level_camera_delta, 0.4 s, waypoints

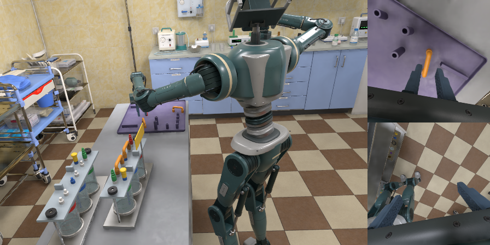R 420 392 1558, 0 100 0, 78 0 63, 110. L -269 645 1378, 0 100 -1, -96 0 -27, 28. Base. Camera 731, -3 46 89, 100 5 0

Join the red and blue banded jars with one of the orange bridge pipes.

R500501500 L502512510501500501500 B500500500
